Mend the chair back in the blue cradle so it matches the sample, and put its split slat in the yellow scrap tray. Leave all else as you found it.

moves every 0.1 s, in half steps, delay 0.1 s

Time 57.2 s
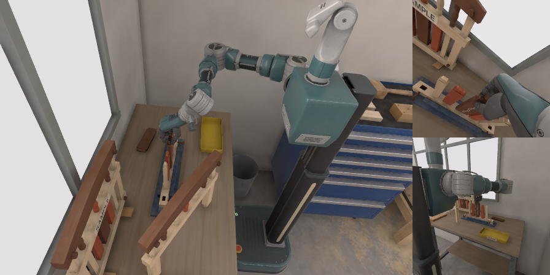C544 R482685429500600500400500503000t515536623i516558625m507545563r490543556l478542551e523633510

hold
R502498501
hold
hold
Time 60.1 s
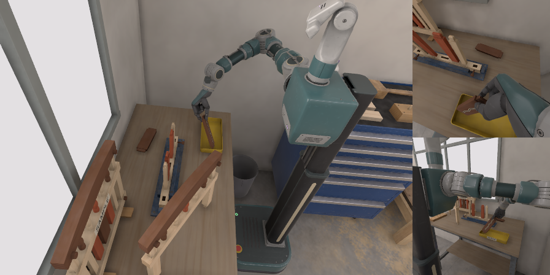C544 R517703490535579449410542504000t515536623i516558625m507545563r490543556l478542551e587632561

R523542552513494500500
R526548551516494499500
R527552549518492500500t504538478i510456471
R527550540516492499500i510455470
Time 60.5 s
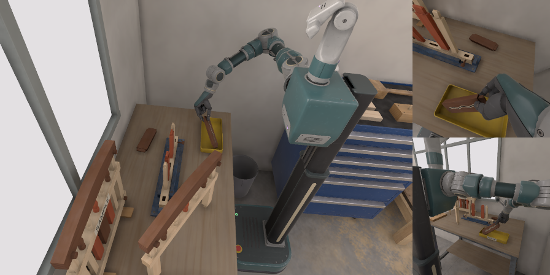C544 R520711499537582456410543504000t518537623i516559626m507545563r490543556l478542551e590632561

R526548533515494501500
R524544523513496502500
R521538517511496501500
R517528511509496500500t503536479i511454469
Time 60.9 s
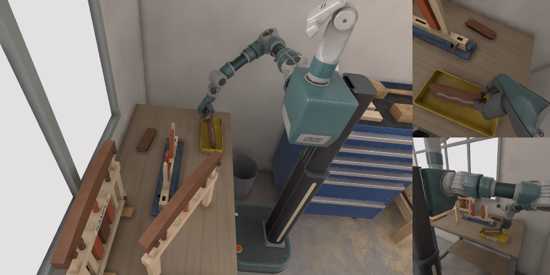C544 R526722508539586468409542504000t518538623i516560626m507545563r490543556l478542551e592632562

R513522506
R508514502
R504508500
R503502499504500502500
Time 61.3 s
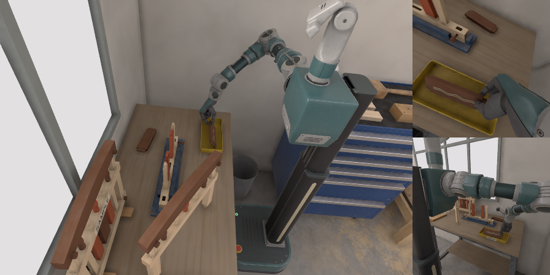C544 R528727510540587471410542504000t518538623i516560626m507545563r490543556l478542551e592633561

R504502497502500501500t501528486i508462479
Rt500510497i502486496
Rt500499500i500501500
Ri500502500
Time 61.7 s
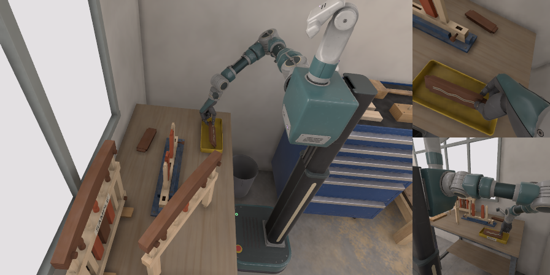C544 R528727510539587471409542504000t518537623i516560626m507545562r490543556l478542551e592633561

Rt500499499i500502499
Rt500498500i500501500
Rt499494500i499504499m500500502r500499501l500499501
Rt498488501i499509499r500499502l500500503
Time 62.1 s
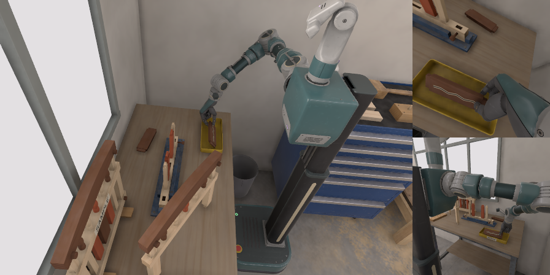C544 R528728511539587472409542504004t518535623i515563626m507545562r490543556l478542551e592633561

R501498498t498490501i500507499m500499507r500498506l500499503
Ri500503500m500499504r500499504l501498506
Rm500500506r500498506
Rm499500506r500499505l500500503
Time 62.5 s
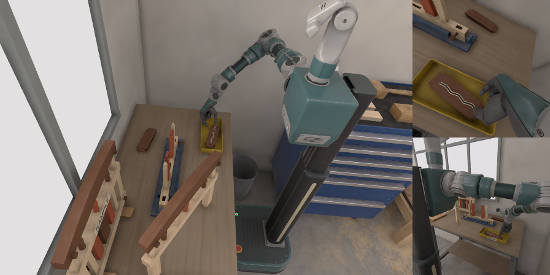C544 R528728511539588472409542504018t516524624i515571625m507544568r490541561l478540555e592633561

Rm500500502r500499503l500500502
Rm500500502r500500502
Rm500500502
Rl501500501
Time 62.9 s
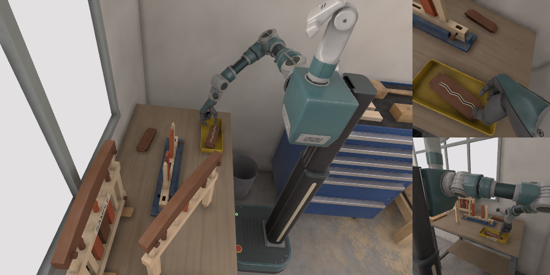C544 R528728511539588472409542504018t516523624i515570625m507544572r490540565l478539559e592633561

R501498498t499493500i500506500
R498498499t499488500i500511500
R492492498i500510500
R488484496
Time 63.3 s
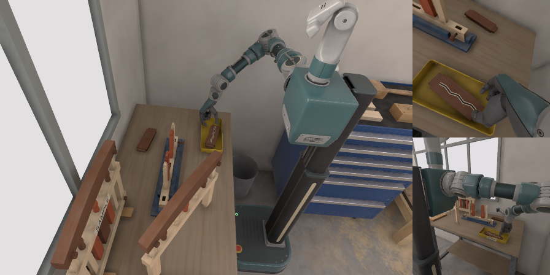C544 R528727511539588472409542504030t515515624i515578625m506544574r490540566l479539560e592633561

R481470497i500503500
R477456497502500501500
R464450496503500504500
R449454490505502507500e475498497
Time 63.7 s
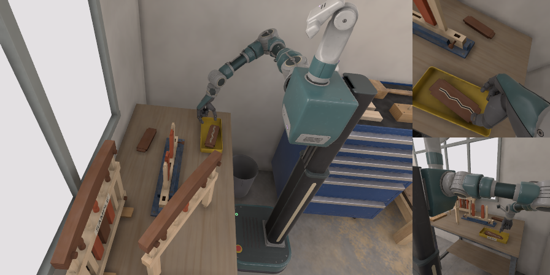C544 R523721511539588472409541505036t514512624i515582625m506544574r490540566l479539560e591633561

R428468487507504512500e461504494
R412482483509504518500e444512488
R402494482511504519500e436520484
R398498481511504519500e432524480
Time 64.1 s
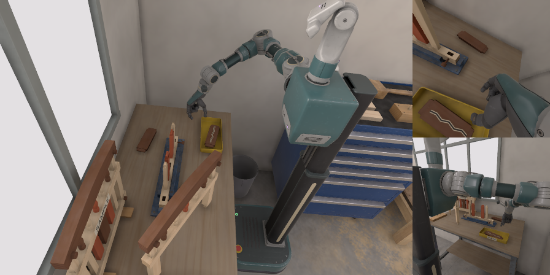C544 R508716508530592476406533509036t514511624i515582625m506544574r490540566l479539560e584633560

R396500480510504521500
R396502480510506521500
R395504482510506521500
R393504481511504519500
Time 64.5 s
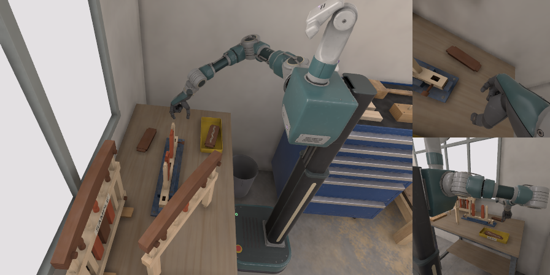C544 R486716505517597482403520514036t514511624i515582625m506544574r490540566l479539560e570639555

R393506481511504519500
R396508480509504518500
R408512483508504515500
R422516486506504514500e449522455
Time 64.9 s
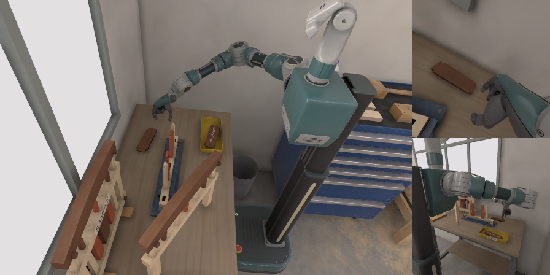C544 R463718502505599488402507517036t514511624i515582625m506544574r490540566l479539560e555644546

R445522489505502512500e462516463
R470524494505502507500
R488520496
R496510498
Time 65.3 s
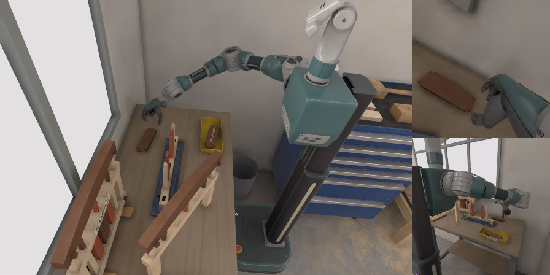C544 R453722500499600491402501519036t514511624i515582625m506544574r490540566l479539560e547648539

R501504498499500502500
hold
hold
hold
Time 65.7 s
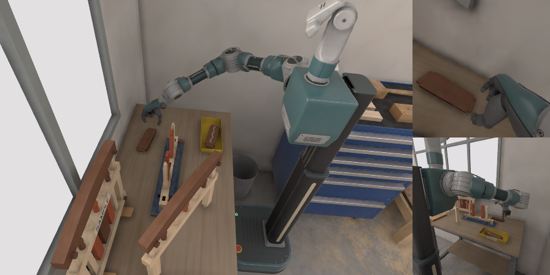C544 R452724500498600491402500519036t514511624i515582625m506544574r490540566l479539560e547649538

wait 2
R504506497
R502516496500502500500
R503528495
R502532492502504501500
R504532493
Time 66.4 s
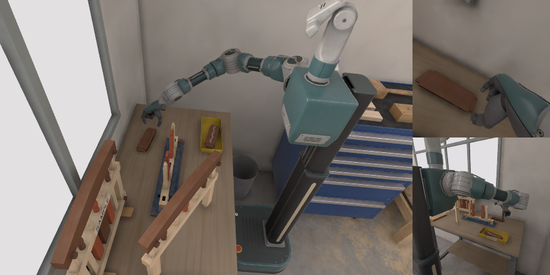C544 R452727500498600491402500520036t514511624i515582625m506544574r490540566l479539560e547650537

R502528496
R503522499
R504516497
R501508498
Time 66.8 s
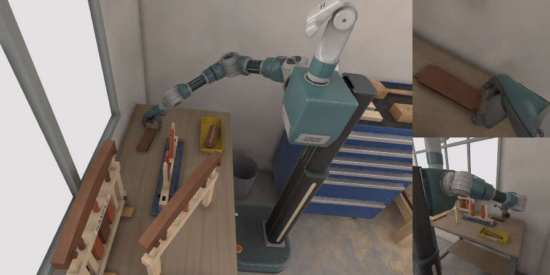C544 R453733500498600492402500521036t514511624i515582625m506544574r490540566l479539560e546654535

hold
hold
R504498497
hold
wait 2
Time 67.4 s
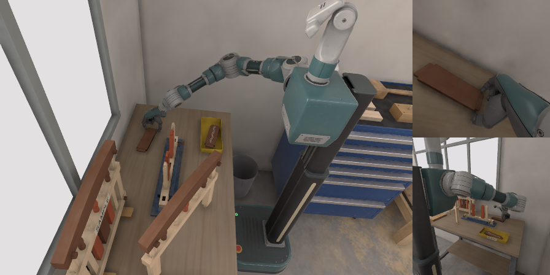C544 R452734500498600492402500521036t514511624i515582625m506544574r490540566l479539560e546654535

Rt500506500i500495500
hold
Rt500506500i500495500
Rt500504500i500495500
Ri500495500
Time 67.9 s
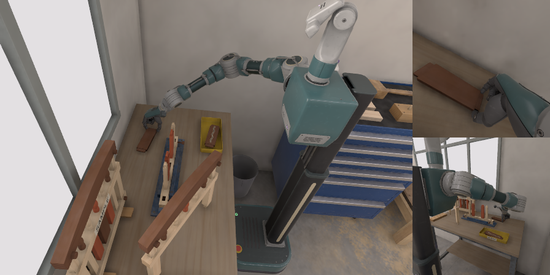C544 R453734500498600492402500521028t514517624i515577625m506544574r490540566l479539560e546654535

Rt500503500i500495500
Rt500503500i500495500
Rt500501500i500498500
Rt501505499i501495499m500500499r500500499l500500499
Rt501510499i501491498m500500497r500500497l500500497
Rt501511498i501489498
Rt501512498i501489498m500500497r500500497l501500497
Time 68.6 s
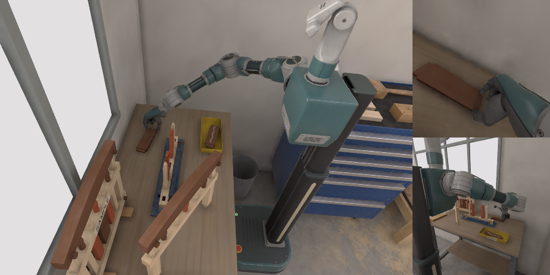C544 R452734500498600492402500521023t515519624i515573625m506544573r490540565l479539558e546654535

Ri501488498m500500497r500500497l501501498
Rm500500497l501501498
Rt500509498i501490498m500500497r500500497l500500498
Rt500505499i501495499m500500497l500500498
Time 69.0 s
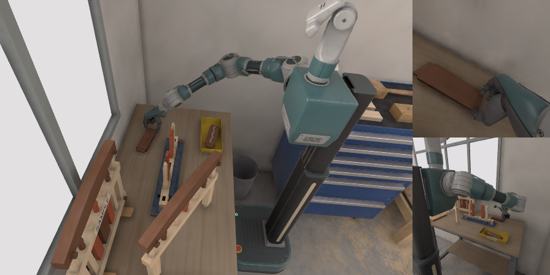C544 R452734500498600492402500521023t515520624i515572625m506544569r490540561l479540555e546654535

R501494498m500500497r500501498
R501488498l500501499
R501472494502498501500t500505500m500501500r500502500
R501456489504494502500
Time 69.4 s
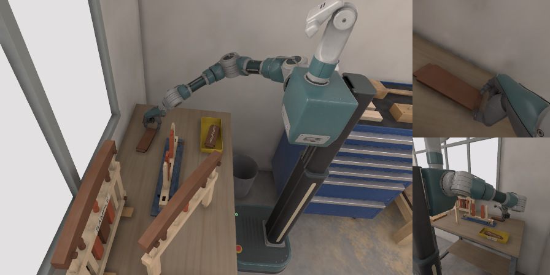C544 R452733500498600492402500521024t515520624i515573625m506544565r490541559l479540553e546654535

R499432479506488505500e496470512
R497414470510482507500e494460513
R496402458514476512500e491460509
R497402447520468514500t500506499m500499501l500500501e494460508
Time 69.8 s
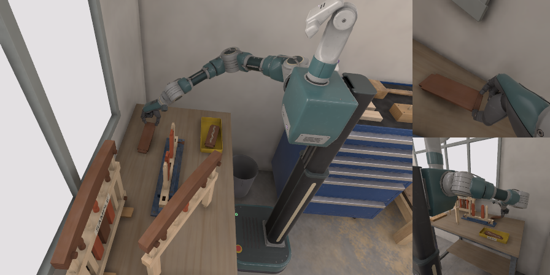C544 R451719495494600496401495511024t515519625i515572625m506545566r490542559l479541553e546649537

R498404437524458519500
R497408429528450520500
R502420419529446523500t501507499i501493499m500500499
R511432410531446524500t501509499i501492499m500501498r499500499l500500499
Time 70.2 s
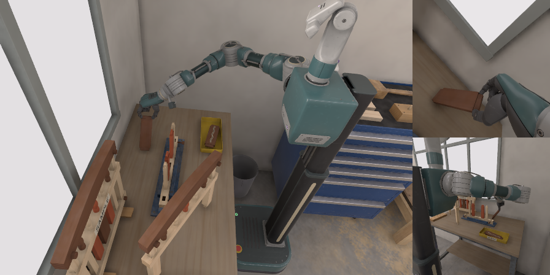C544 R450700483480598510404483479024t514519624i515573625m506544567r490542559l478541554e544641538

R520446401532446525500t501510498i501491498r499501498l500500498e480478486
R525454396532446525500t501511498i501490498m500501498r500501497l500501498
R527460395531444524500t501512498i501488498m500500498
R528464398531444524500m500500498
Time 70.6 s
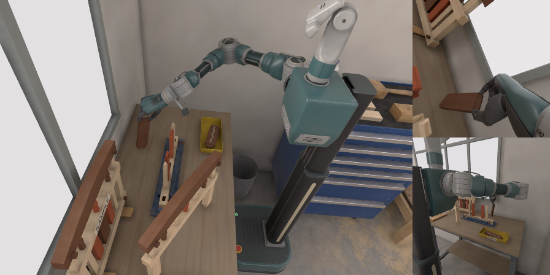C544 R453689464458589519423476441023t515520624i516572625m506545564r490543557l478542552e540637535

R530468408531446524500
R531472415531448524500i501489498l500500499e478472478
R533476425531448524500
R534478432530448521500
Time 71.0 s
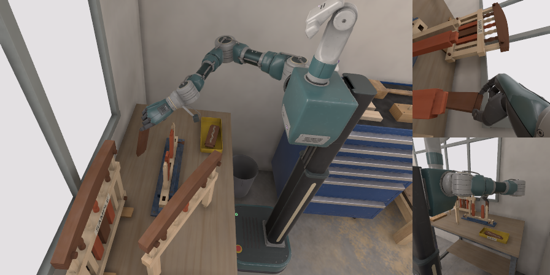C544 R457682446437576517455482413023t515520624i515572625m506545563r490543556l478542551e536633531

R537482443527450518500
R539482452523454512500
R547486463517464502500
R554486473510476489500
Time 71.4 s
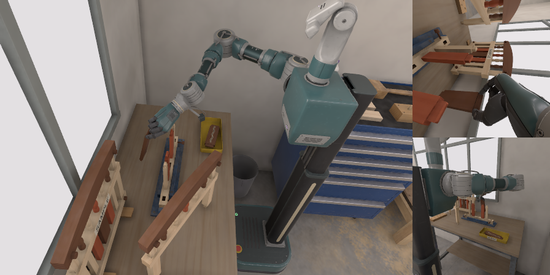C544 R464678435425566506488496401023t515520624i515572625m506545563r490543556l478542551e533625528

R557490484504488478500e500434491
R557492493501496471500t501511498i501490498
R552494494500500473500t501512498i501489498
R544496497500500478500
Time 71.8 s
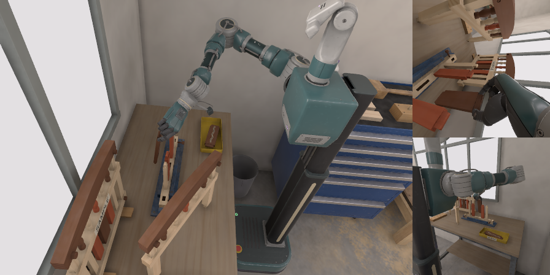C544 R476677432435576502496500400023t515520624i515572625m506545563r490543556l478542551e533613527

R529496496501500485500
R519498498500500491500
R511500496
hold
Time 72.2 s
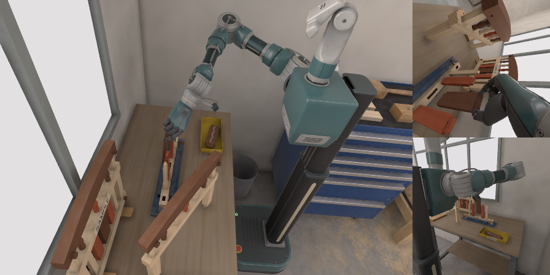C544 R481677431442582502496500400023t515520624i515572625m506545563r490543556l478542551e534608526

hold
hold
hold
hold
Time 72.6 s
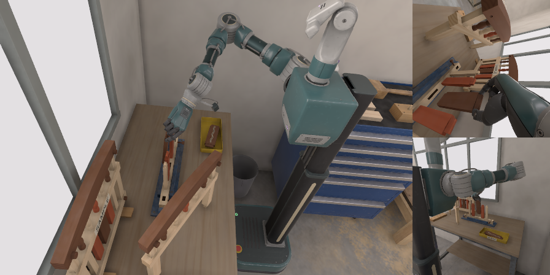C544 R481677431443582502496500400023t515520624i515572625m506545563r490543556l478542551e534608527

hold
hold
hold
hold
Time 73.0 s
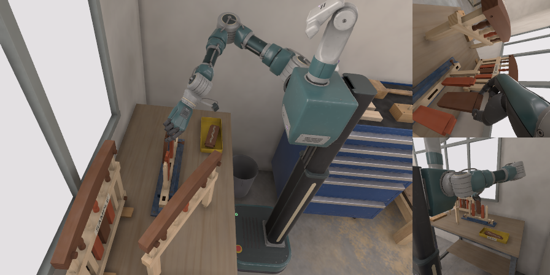C544 R481677431443582502496500400023t515520624i515572625m506545563r490543556l478542551e534608527

hold
hold
hold
R505500498
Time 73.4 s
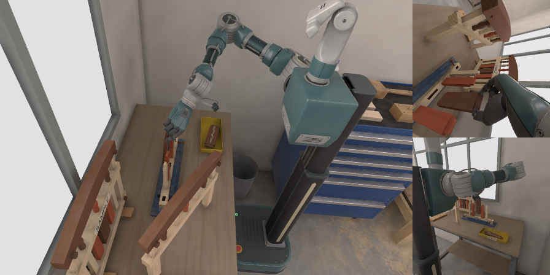C544 R481677431442582502496500400023t515520624i515572625m506545563r490543556l478542551e534608527

R506502496
R508506497
R511508496
R513510495
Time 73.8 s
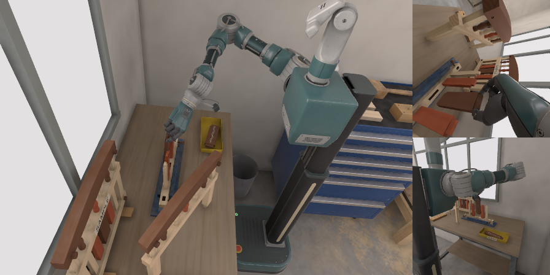C544 R482678431443582502496500400023t515520624i515572625m506545563r490543556l478542551e534608527

R515512496
R515512496
R516514495
R516512495
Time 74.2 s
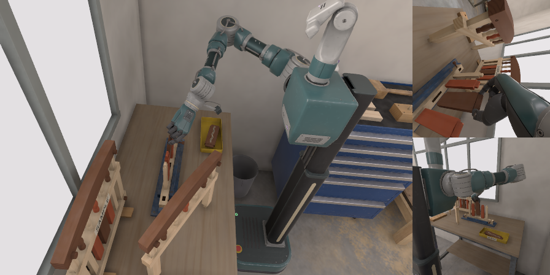C544 R485680431442582502496500400023t515520624i515572625m506545563r490543556l478542551e534611527

R513512495
R510508498
R506506496
R504504497
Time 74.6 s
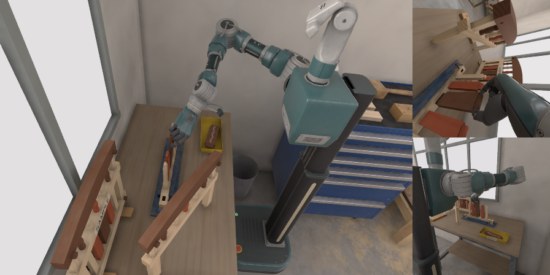C544 R486682431443582502496500400023t515520624i515572625m506545563r490543556l478542551e534614528

R504506497
R504506497
R502506496
R502504496
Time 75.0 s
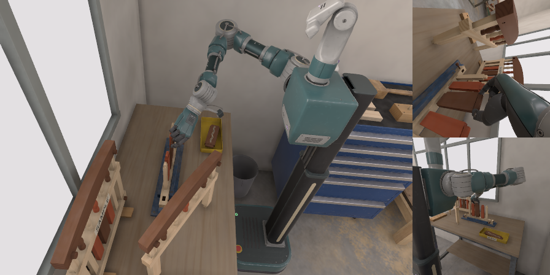C544 R487684431443582502496500400023t515520624i515572625m506545563r490543556l478542551e533615528

hold
R503500499
hold
hold
Rt499512498
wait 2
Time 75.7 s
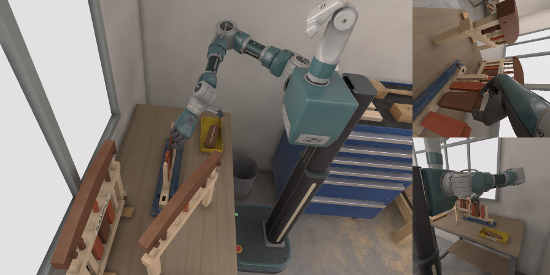C544 R487684431443582502496500400023t515520624i515572625m506545563r490543556l478542551e533616528

R498502499t501517496i502483496l501500501
R494504499498500499500t501521495i503479495
R490508502t501523494i503478494
R487512503497500501500i503477494
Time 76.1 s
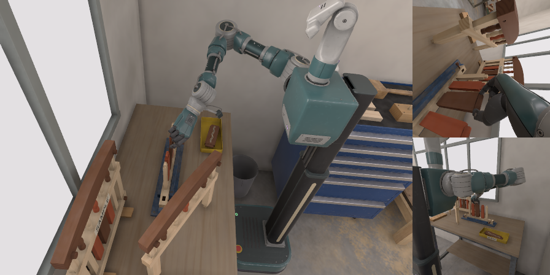C544 R486684431443582501496499400022t514521624i515572625m506545563r490543556l478542551e533616528

R489518504t503522495
R495522502
R500526500
R502526501
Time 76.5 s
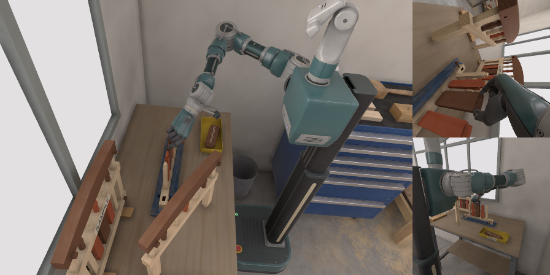C544 R484686431442581500496497400022t512521624i514572625m506545563r490543556l478542551e533618528

R502524501
R500520500
Rt506522495l500500499
hold
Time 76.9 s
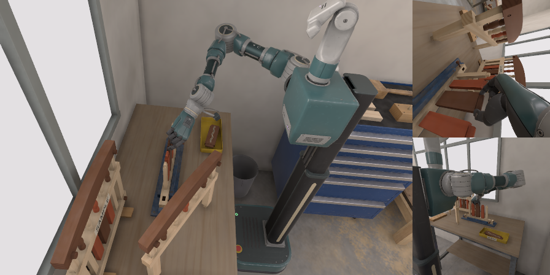C544 R484688431442581500496497400022t511521624i514572625m506545563r490543556l478542551e533620528

R502514501
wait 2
R501516503
R501520503t507522495i504478494
R503522504
R503524504t505522495i504477494
hold
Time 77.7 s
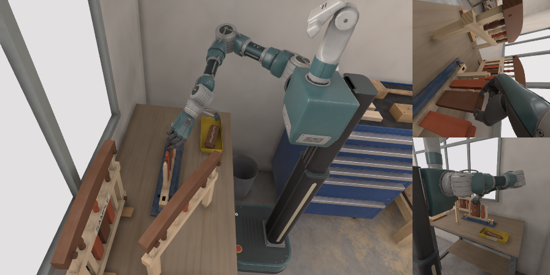C544 R484688431441581500496497400022t511521624i514572625m506545563r490543556l478542550e533620528

hold
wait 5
R501518503
R501510503
R501506503e498486495
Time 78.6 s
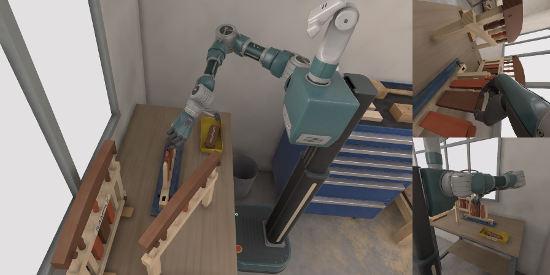C544 R484688431441581500496497400022t511521624i514572625m506545563r490543556l478542550e534620529

R501502503t504517497i503483496e498484495
R502502501t501506499i501494499e499490497
Rt499500500i499500500
Rt499499500i500501500
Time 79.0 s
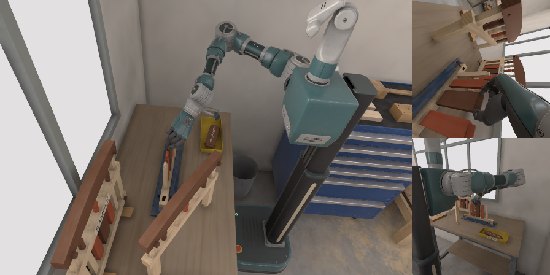C544 R484688432442582500496498400022t513521624i515572625m506545563r490543556l478542550e533618528

Rt499498500i500501500
Rt499497500i500502500
Rt500494500i500505500m500500502r500499501l500499501
Rt502496500i501505500m500499506r500500503l501497503
